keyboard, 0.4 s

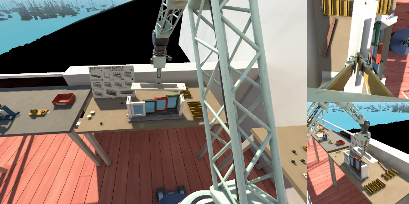R 42 545 789, 0 100 0, -1 0 -100, 5. Base. Camera 783, 0 69 72, 100 0 0

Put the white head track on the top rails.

> a16 r52 s45 q3 x5
